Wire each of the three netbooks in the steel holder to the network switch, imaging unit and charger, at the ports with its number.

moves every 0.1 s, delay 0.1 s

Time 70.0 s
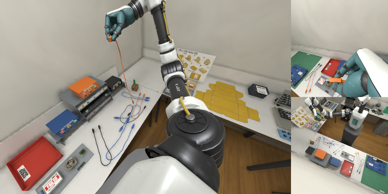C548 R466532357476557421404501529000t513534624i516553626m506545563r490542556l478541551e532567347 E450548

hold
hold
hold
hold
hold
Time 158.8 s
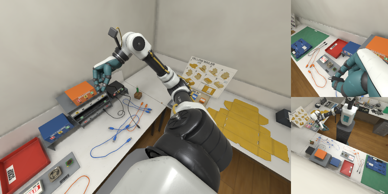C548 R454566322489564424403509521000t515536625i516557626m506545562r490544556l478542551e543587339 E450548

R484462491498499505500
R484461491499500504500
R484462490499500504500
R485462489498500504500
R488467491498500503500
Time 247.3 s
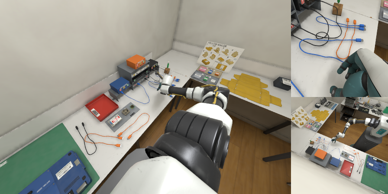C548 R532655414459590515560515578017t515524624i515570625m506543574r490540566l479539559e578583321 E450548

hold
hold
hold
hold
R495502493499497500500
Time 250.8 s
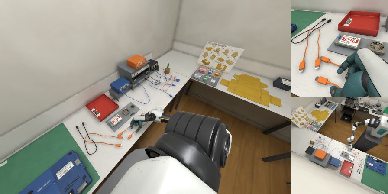C548 R479674325463578448418499557017t515524624i515570625m506543574r490540566l479539559e578609293 E450548

hold
hold
R498499500
R498500501
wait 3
R493504493500501499500
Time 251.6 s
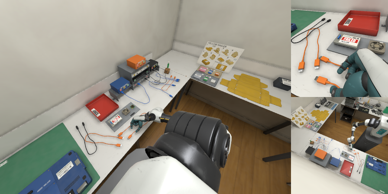C548 R479674325463577448418500557017t515524624i515570625m506543574r490540566l479539559e578610293 E450548

R488510486500502499500
R486513482500503500500
R487513483500503500500
R489512487
R491511490
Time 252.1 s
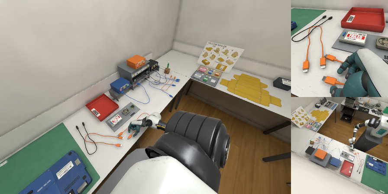C548 R474680319462577450420500561017t515524624i515570625m506543574r490540566l479539559e572618282 E450548

R494509495
R497507498
hold
R499501499
hold
hold
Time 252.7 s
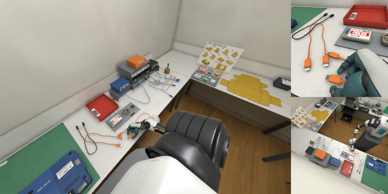C548 R472683317462577450420500561017t516524624i515570625m506543574r490540566l479539559e567622277 E450548

Rt499504500i500495500
hold
hold
Rt499504500i500495500
Rt499504500i500495500
Rt499504500i500494500
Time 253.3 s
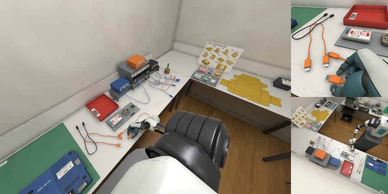C548 R472683317461577450420500561011t516528624i515565626m506543574r490540566l479539559e568622277 E450548

Rt499504500i500494500
Rt499505500i501493500
Rt499505500i501492500
Rt500504499i501494498
Rt500509497i502490496m500500498r500500498l500500499
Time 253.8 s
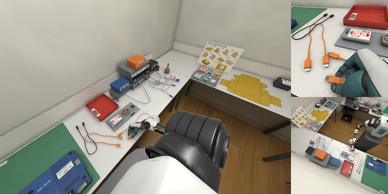C548 R472683317461577450420500561005t516532625i516560627m506543574r490540566l479539559e568622277 E450548

Rt500514495i502485494m500500497r500500497l500500497
R499499499t500515495i502485494m500500497
R499496499t500515495i502484494m500500497r500500497l501500498
R499495500m500500497r500500497l501501498
Rt501511497i502489497m500500497l501501498
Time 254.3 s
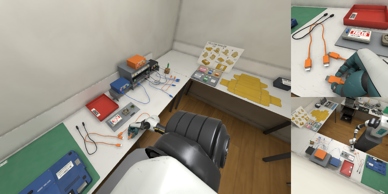C548 R472683317462578450420500561004t516532624i516559626m506543570r490540562l479540556e568622277 E450548

Rt500507498i501493498m500500497r500500497l500500498
R499498499i501492498m500500497l500500498
Rm500500497r500501498
Rt501508498m500501498l500501499
R499498500t501510498i502490497
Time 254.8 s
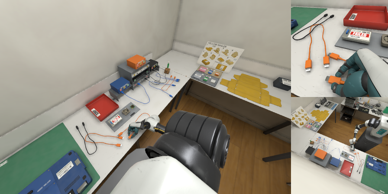C548 R472682317462578450420500561005t515532624i516559626m507544566r490541559l479540553e568622277 E450548

R499494499499498500500t501512497i502489496m500501499r500501498l500501499
R499487498498495500500i502488496m500501498l500501499
R499476497495491500500
R499467497493488500500r499501499l500500499
R499462498492486501500t502513496i502487496
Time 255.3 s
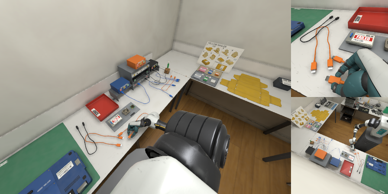C548 R472675315466575443415502553005t515532625i516559626m507545563r490542557l478542552e570619282 E450548

R499462498492485501500t502516495i502485495
R500461499492485500500t502518494i503483493r500501499
R501461500492486500500t502520493i503480492
R502460501492486499500t503522492i504479491
R502459503493486499500t503524491i504477490
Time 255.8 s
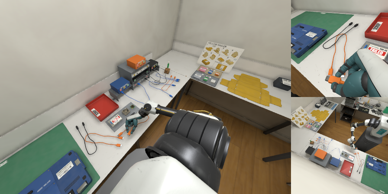C548 R474656314482566427405508530004t516533624i516559626m507545563r490543556l478542551e574608302 E450548

R504458506493486499500
R505457508492486499500
R506456510492486499500t504523491i500476489
R507456511493487499500
R508456512493488499500t508523491
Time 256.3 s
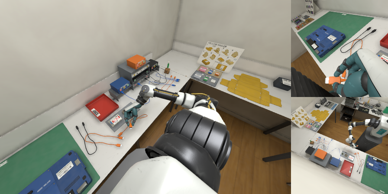C548 R478634318503556417401512504000t514539623i518551623m507545563r490543556l478542551e571596319 E450548

R508457513493489499500t503515494i503486493
R509457514494489499500
R507466511495492499500t501499502i499503503m500498511r500497510l501497509
R503483505
R500495500499499500500t502501502i500500502
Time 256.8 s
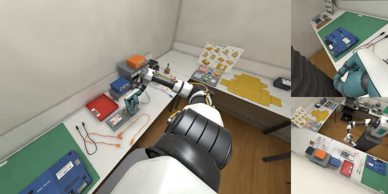C548 R483614324518548414402512486000t514540623i517552625m507543569r490541561l479539556e566588328 E450548

Rt501504501
Rt501506498i501492497l500501500
R498502499501501500500t501507497m500500499l500501499
R497512498502503500500t501499499i500502500m499500500
R495525497504506500500t500491500i498516502
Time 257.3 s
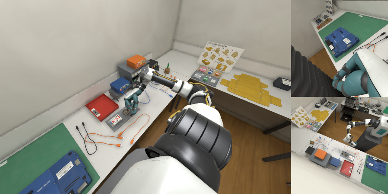C548 R482615324517549414402512487000t514538625i517549625m506543574r490540566l478539559e566588328 E450548

R493540495508509501500t500486500i498522502m500500501l500500501
R493550494511512502500t500488500i498521501
R495555493511513502500
R498556493511514502500i500503498
R500555492512514502500
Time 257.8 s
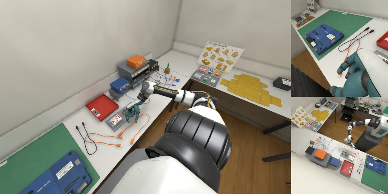C548 R479639322501560420401511507018t515525625i515571626m506543574r490540566l478539560e570594321 E450548

R502554492513515502500
R505551491513515502500
R507546490512514502500
R506537491510512502500
R504528494507509501500
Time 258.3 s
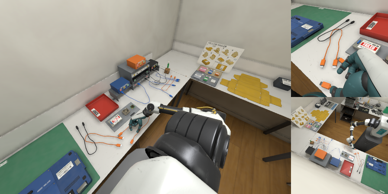C548 R481667318479576438406502535017t515524625i515569625m506543574r490540566l478539560e578605301 E450548

R501521496504505501500
R499514498
R498506499
hold
hold
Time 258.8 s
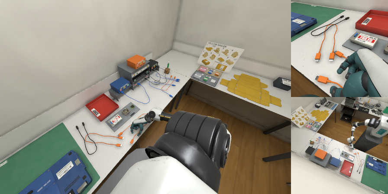C548 R482674317475578442408500539017t515524625i515569625m506543574r490540566l478539560e578609295 E450548

R494504492
R489510485500499499500
R486513481500498500500
R486512483
R489512486
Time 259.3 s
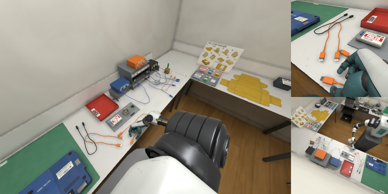C548 R478678312476578442407500537017t515524625i515569625m506543574r490540566l478539560e573616288 E450548

R492511490
R496509494
R498506497
R499503499
hold
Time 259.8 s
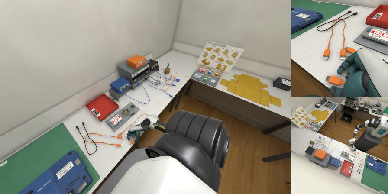C548 R476683308477578441407500537017t515524625i515569625m506543574r490540566l478539560e568621280 E450548

hold
Rt500506500i499497501
hold
Rt500502500i499495500
Ri500492499
Ri501492499
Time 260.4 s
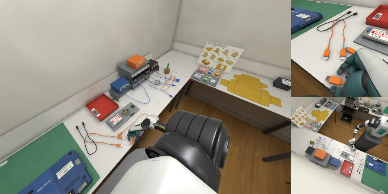C548 R475683308476578442407499537016t515525625i515567626m506543574r490540566l478539560e568621280 E450548

Ri501493499
Ri500495500
Ri500496500
Ri500496500
Ri501495500
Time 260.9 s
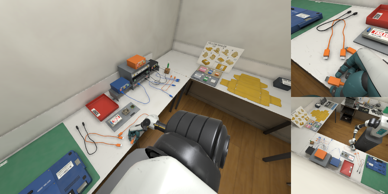C548 R475683308476578442407500537011t515525625i516558626m506543574r490540566l478539560e568621280 E450548

Ri501495500
Ri501494500
Rt500508498i500496498l501500499
Rt501514497i501492496m500500497r500500498l501500498
Rt501515497i501492496r500500497l501500497
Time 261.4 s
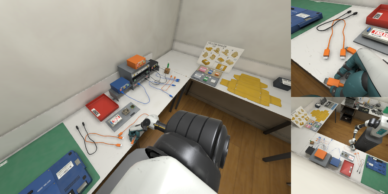C548 R476683308477578441407500537009t515525625i516554626m506543574r490540566l479539559e568621280 E450548

R498496500t501513497i501493497m500500497r500500497
R498494500t501514497i502492497m500500497r500500497l501500497
R497494500t501515496i502490496m500500497r500500497
Rt501508498i501493498m500500497r500500497l500500498
R499499500m500500497r500500497l500500498
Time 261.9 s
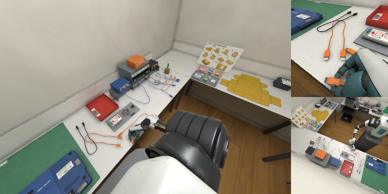C548 R475682308477578442407500537006t515528624i517555625m506543569r490540561l479540555e568621280 E450548

Rt501507499m500500497r500501498
R499498500t501508498i501491497l500501498
R499492501499498499500t502511498i502489496m500501498r500501499
R500485502498496499500m500501498r500501498
R501472506495493499500t502511497m500501498l500501499
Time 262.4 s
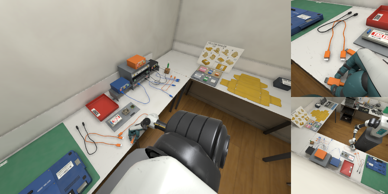C548 R476680309478577441406501535007t515528625i516555626m506544565r490541558l478541553e568621281 E450548

R502461509493490499500m500501498r500501498l500501499
R503455511492488499500t502512497i502488496l500501499
R503454512492488499500t502515496i502486494m500500499r499501499
R501455512492489499500t502517495i503484493r499501499
R500454512493489498500t502519494i503482492
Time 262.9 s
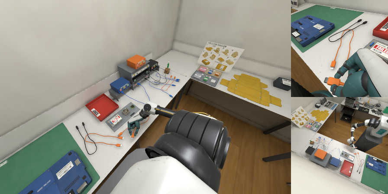C548 R478660313491570429402505518007t515528624i517554625m506545563r490542556l478542551e572610300 E450548

R499454512494490496500t502521493i502480491
R499454512495491495500t504523493i499478489
R499454512496492494500t507522493i498478489
R500455511497492493500t509522493
R501454511497492493500i503479490
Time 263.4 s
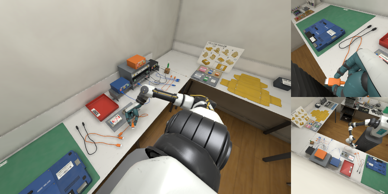C548 R479637319508563423401514501006t513529624i517554625m506545563r490543556l478542551e570598318 E450548

R502455511497493494500
R504455510498494495500
R505454509498495496500t501524492
R506454509497495496500
R506455510497496497500
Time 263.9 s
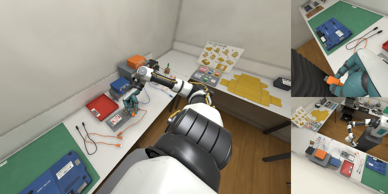C548 R482614324523559422403523489007t517528624i516554625m506545563r490543556l478542551e566588329 E450548

R506455510497496498500
R506455510497496498500t502520494i504482492
R507455511t502518495i503484493
R507456512498498499500t502520494i504482492
R506460510498498499500t502522493i504479491
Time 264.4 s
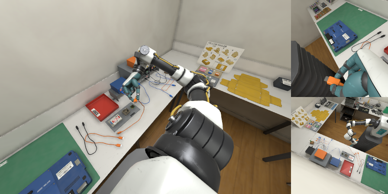C548 R486591330529555422405525483007t516528625i516554625m506545563r490543556l478542551e563579335 E450548

R505465507t502524492i504478490
R504474505499499500500
R502481503t501516495i503484493
R501489501t501510497i501490496l500500499
hold
